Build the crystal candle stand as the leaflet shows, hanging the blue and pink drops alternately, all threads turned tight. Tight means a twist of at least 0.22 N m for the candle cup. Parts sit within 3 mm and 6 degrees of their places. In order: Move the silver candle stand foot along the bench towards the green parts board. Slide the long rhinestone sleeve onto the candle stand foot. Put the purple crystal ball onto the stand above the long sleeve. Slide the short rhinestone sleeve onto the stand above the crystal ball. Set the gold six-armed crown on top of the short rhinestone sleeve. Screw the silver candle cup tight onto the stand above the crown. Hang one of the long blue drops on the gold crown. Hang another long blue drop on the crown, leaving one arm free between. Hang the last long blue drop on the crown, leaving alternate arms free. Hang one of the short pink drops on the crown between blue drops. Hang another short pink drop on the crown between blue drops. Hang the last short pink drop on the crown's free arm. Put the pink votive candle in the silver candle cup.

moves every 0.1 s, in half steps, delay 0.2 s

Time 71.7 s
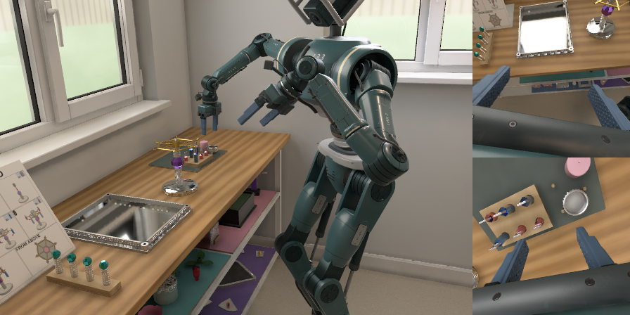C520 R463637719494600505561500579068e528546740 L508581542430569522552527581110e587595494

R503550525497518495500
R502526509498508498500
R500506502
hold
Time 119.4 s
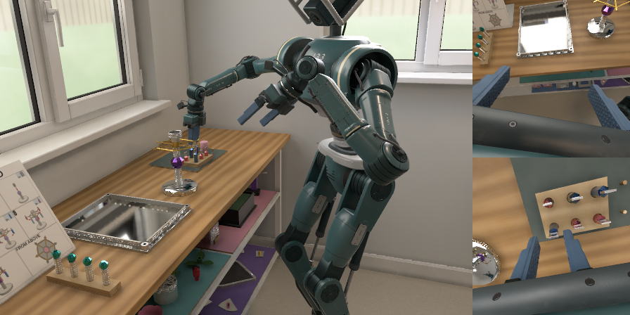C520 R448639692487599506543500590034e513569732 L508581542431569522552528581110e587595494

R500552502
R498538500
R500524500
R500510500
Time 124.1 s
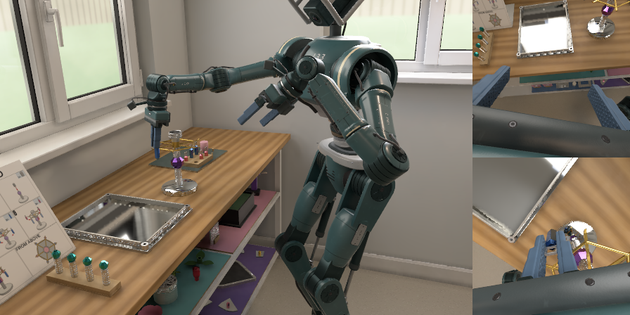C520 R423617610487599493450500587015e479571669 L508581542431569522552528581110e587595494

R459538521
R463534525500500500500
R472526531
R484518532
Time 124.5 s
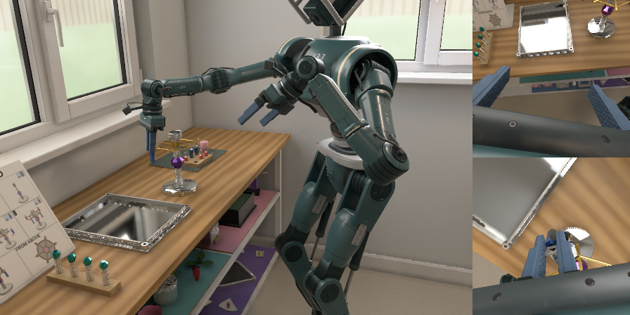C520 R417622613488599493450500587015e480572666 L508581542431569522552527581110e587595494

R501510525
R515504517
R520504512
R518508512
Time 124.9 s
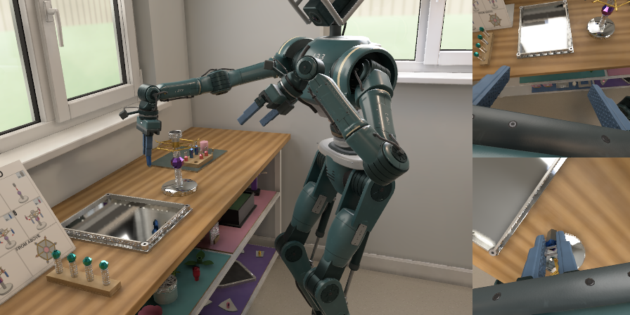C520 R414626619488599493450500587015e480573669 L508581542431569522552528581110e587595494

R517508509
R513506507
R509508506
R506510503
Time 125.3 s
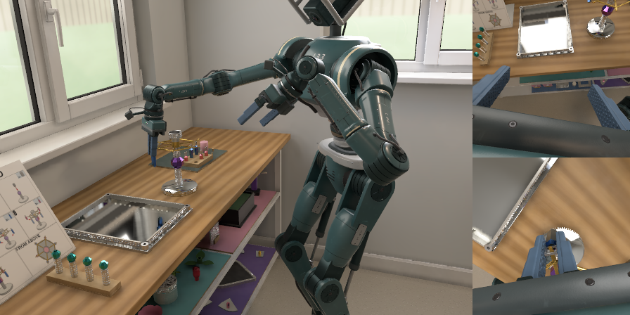C520 R418628622488599493450500587015e481575675 L508581542431569522552527581110e587595494

R502508500
hold
hold
R500502500500500500517
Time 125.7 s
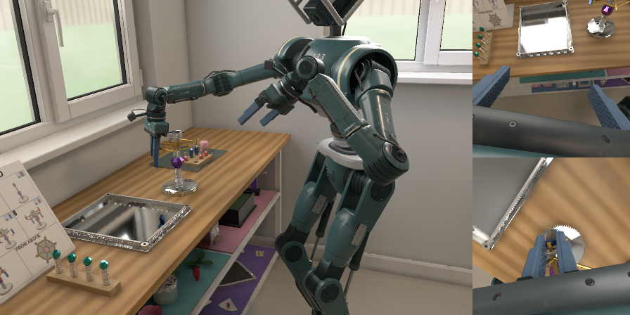C520 R419629622488599493450500587015e481576676 L508581542431569522552527581110e587595494

hold
hold
hold
hold
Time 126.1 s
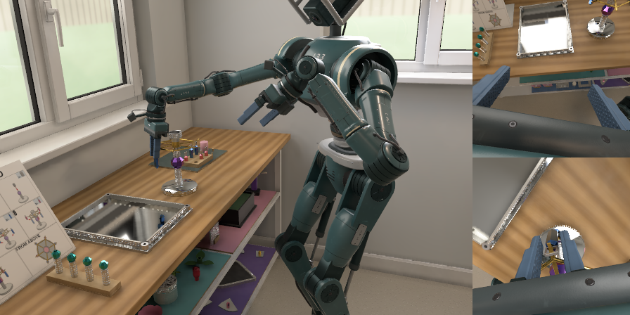C520 R419630623488599493450500587030e481576676 L508581542431569522552527581110e587595494

hold
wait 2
R498474500
R498450502
R499442506500504500500
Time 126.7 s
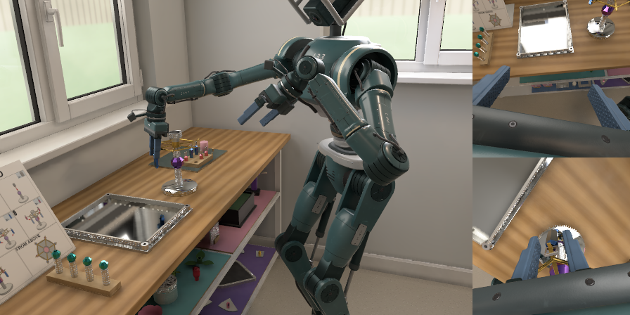C520 R419630623488599493450500587032e481576676 L508581542431569522552528581110e587595494

R501446516498508502500
R500454541497516506500
R503464570497524507500
R507476589496530509500
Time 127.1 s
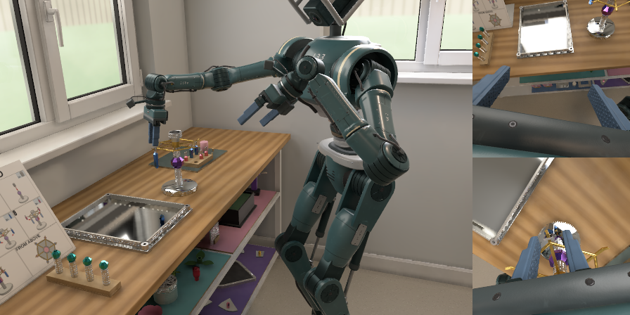C520 R419617625486599493454500589032e480572679 L508581542431569522552527581110e587595494

R511486600496532509495
R515496603498532508500
R519502603498532508500
R522510600498530508500
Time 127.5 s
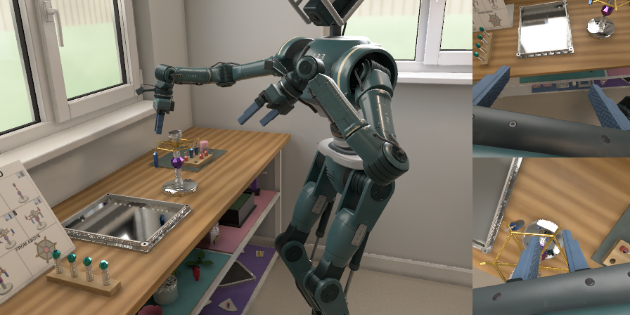C520 R421612645478597494475500597027e485571697 L508581542431569522552527581110e587595494

R525516601499530506500
R528522597499530506500
R531526595501530506500
R533532594501530504500
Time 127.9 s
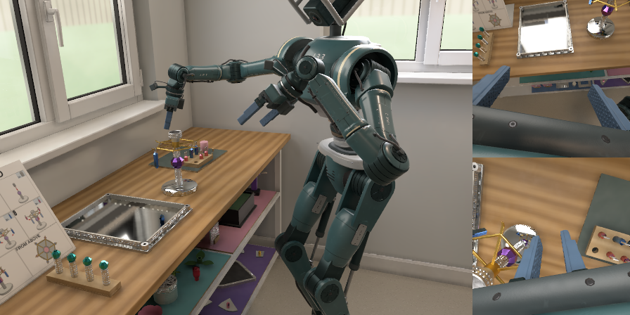C520 R426614664472596499495500600027e495571715 L508581542431569522552527581110e587595494

R537540593501528504500
R538546587501528504500
R539548583502528502500
R542554577500528502500
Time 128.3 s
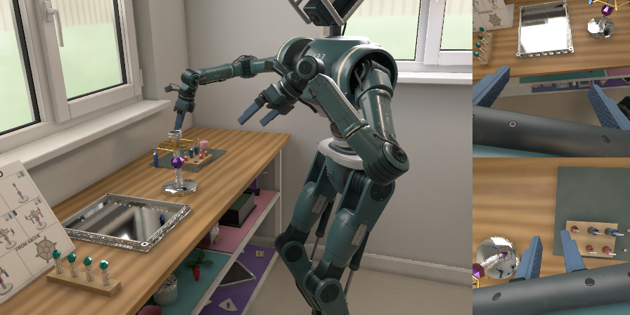C520 R433621685468595506518500598027e508568729 L508581542431569522552527581110e587595494

R540558569500526502500
R529554550500520500500
R516542532500514500500
R508524514
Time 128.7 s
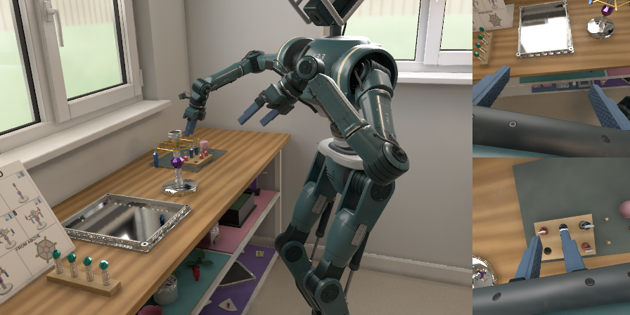C520 R443634704468594514540500592027e519563736 L508581542430569522552528581110e587595494

hold
hold
R495516503
R491536504
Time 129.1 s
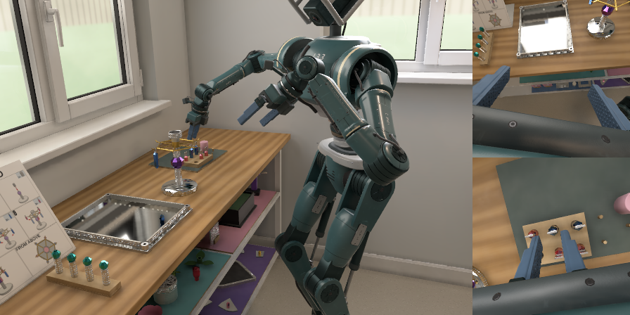C520 R444639706468594515544500590027e520563737 L508581542431569522552528581110e587595494

R491546504
R493544503
R495540503
R495534503
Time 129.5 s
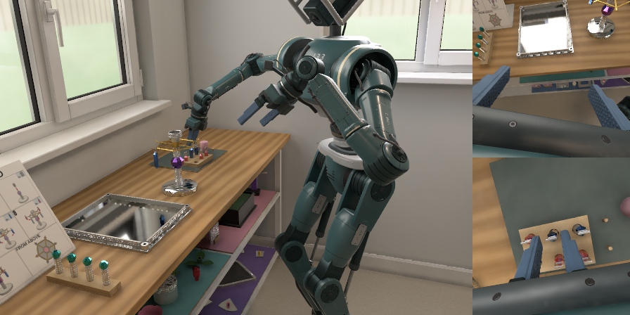C520 R443646708468594515543500590027e518566736 L508581542431569522552528581110e587595494

R496524501
R498516500
R498508500
hold
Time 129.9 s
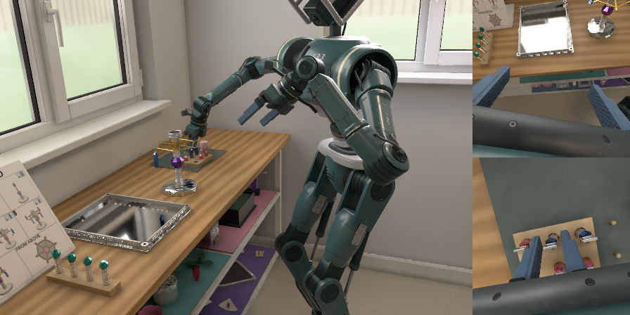C520 R442653708468594515543500590027e517569734 L508581542431569522552528581110e587595494

R500500500
R500500500500502500473
hold
hold
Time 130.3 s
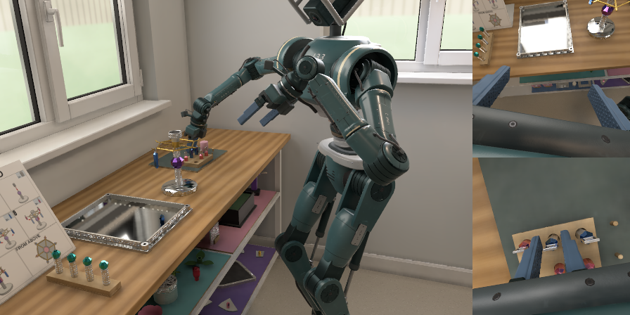C520 R441653708468594515543500590027e516570734 L508581542431569522552528581110e587595494

hold
hold
hold
R500476500
R500452500500496500500
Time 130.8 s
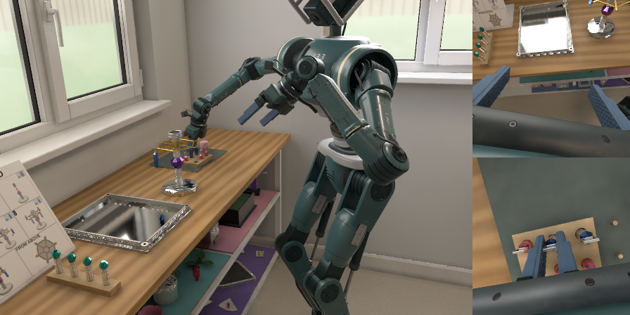C520 R441653708468594516544500590015e516570734 L508581542431569522552528581110e587595494

R500442500500488498500
R498444498500478498500
R497446495498470498500
R495444493499466496500
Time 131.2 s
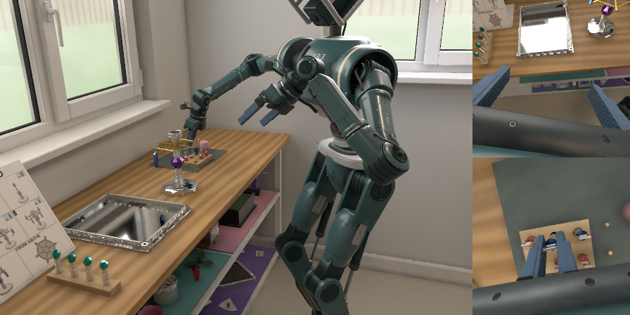C520 R442644708468594514538500592015e518566735 L508581542430569522552528581110e587595494

R494446489501464496500
R492450486500464498500
R491452484498464498500
R489454482500464498500
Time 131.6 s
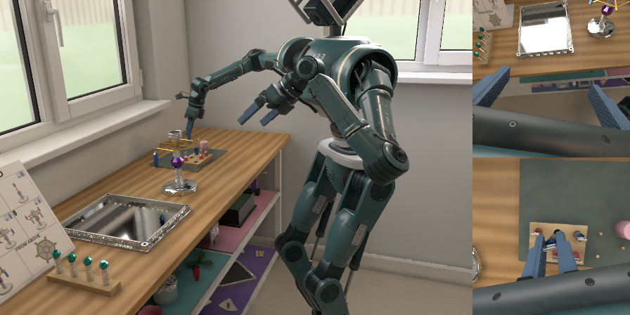C520 R441633706468595506517499599015e521562737 L508581542431569522552528581110e587595494

R488458479500464498500
R488462475500464500500
R491468472500466500500
R490474469500468500500
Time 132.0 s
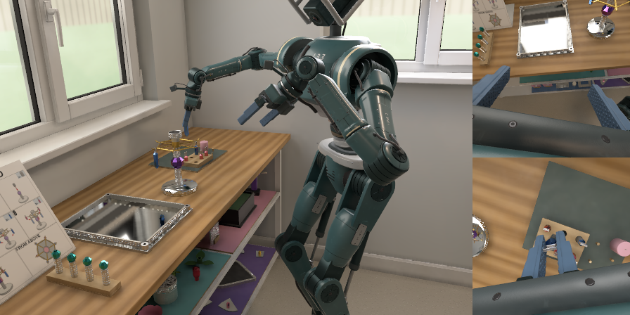C520 R438622701470595496486500599015e520561737 L508581542431569522552527581110e587595494

R492480468500470500500
R492482466500470500500
R495486464500468500500
R497490463500468500500
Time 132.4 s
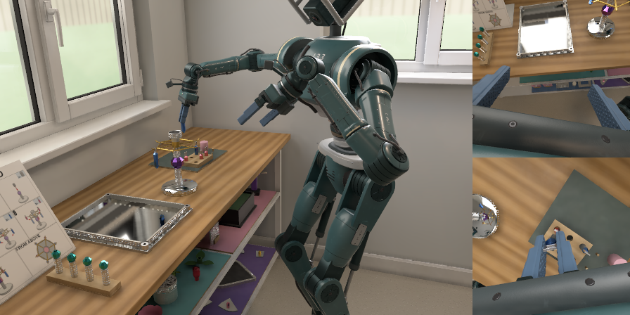C520 R436617694471595489463500593015e518562736 L508581542431569522552528581110e587595494

R499496463500468500500e485502491
R499498461500466502500
R499500461498466502500
R501504462498466500500
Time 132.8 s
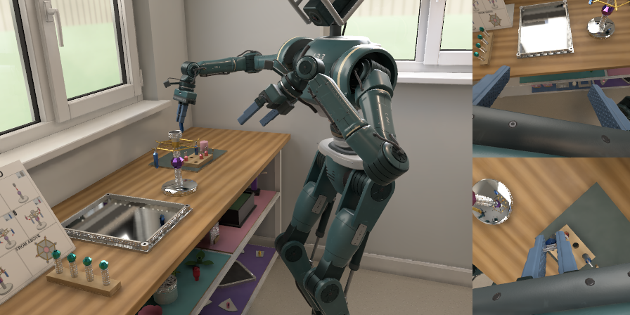C520 R436615686475595482441500581015e514564733 L508581542431569522552528581110e587595494

R502508460500464500500
R503510462500464502500
R505512464498464502500
R504512466498464500500
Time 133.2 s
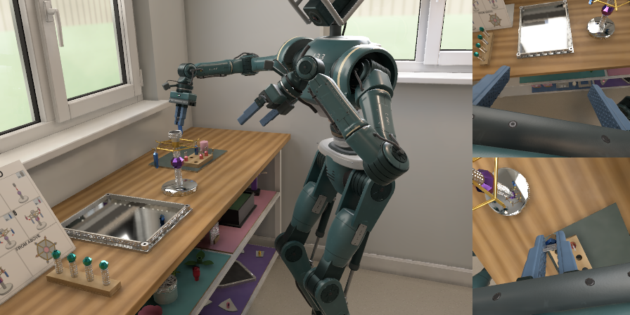C520 R436616677480595476422500562015e510566730 L508581542431569522552528581110e587595494

R506514467498464500500
R506516467498466502500
R506518469498464502500
R506516471498464500500
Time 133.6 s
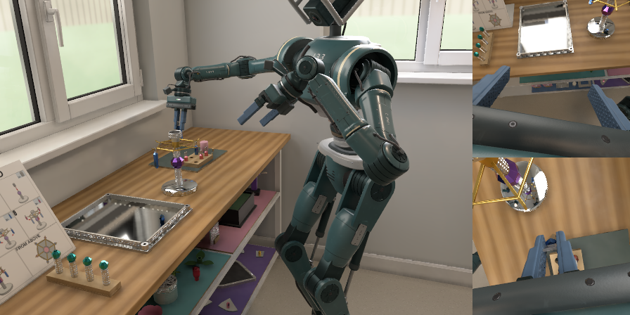C520 R437619670488595470408500539015e506568727 L508581542431569522552527581110e587595494

R505518474498466500500
R505518476498468502500
R504516480498472502500
R503512486498480500500
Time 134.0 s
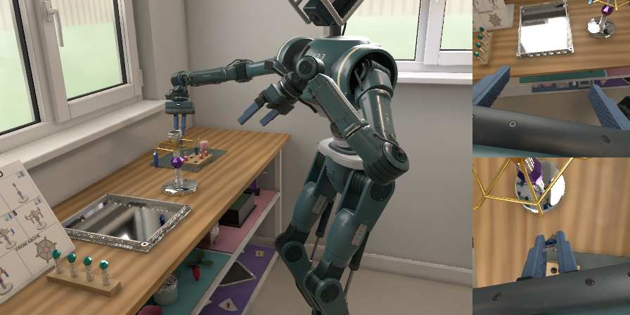C520 R438622664495594466401500516015e503572723 L508581542431569522552527581110e587595494

hold
R500502498500498500500
hold
hold
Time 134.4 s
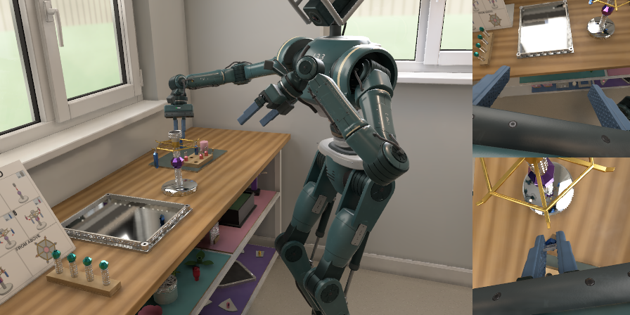C520 R438625661500594465400500501015e501573720 L508581542431569522552527581110e587595494

R498504487
R497508475
R497508473
R498506479
R499506482
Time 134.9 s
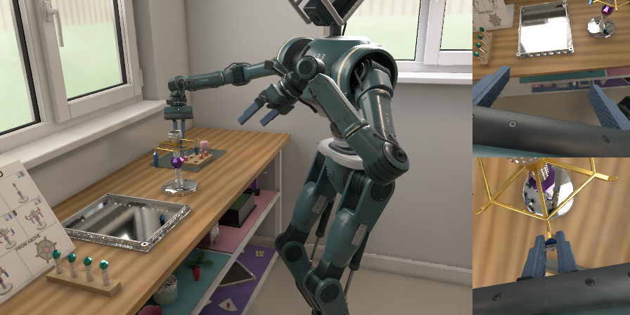C520 R438626658500594465400500501015e500574719 L508581542431569522552527581110e587595494

R499506484
R499506484
R501506486
R500508492
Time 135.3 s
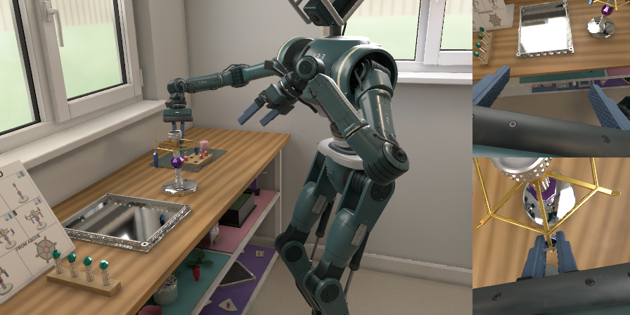C520 R438628654500594465400500501015e498576717 L508581542431569522552528581110e587595494

R501510496
hold
R500502500
hold
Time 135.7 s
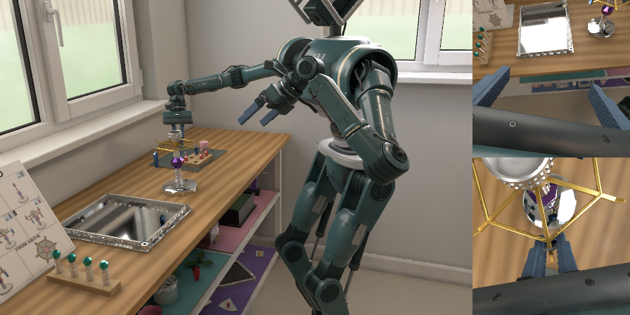C520 R438629652500594465400500501015e498577715 L508581542431569522552528581110e587595494

hold
R500500500500500500517
hold
hold
hold
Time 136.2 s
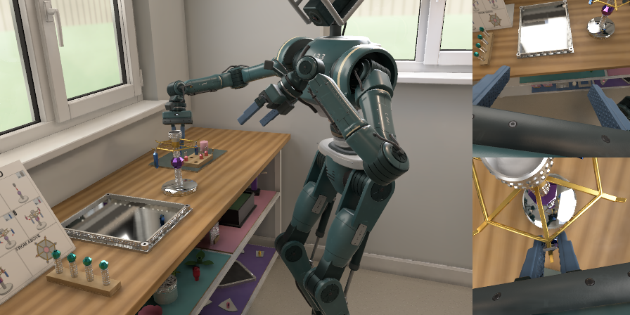C520 R438630652500594465400500501023e498577715 L508581542431569522552528581110e587595494

hold
hold
hold
R500476508
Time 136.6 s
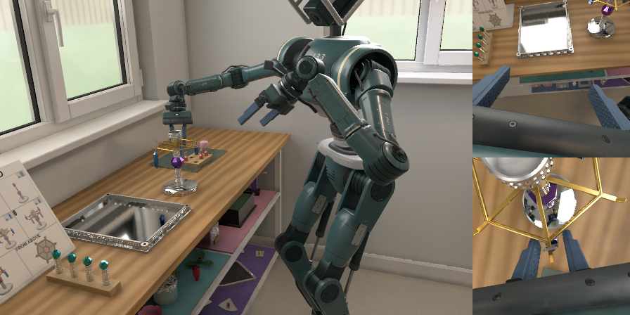C520 R438630652500594465400500501032e498577715 L508581542431569522552528581110e587595494

R501454518
R498448522500504500500
R496458520502510500500
R493472517502514500500
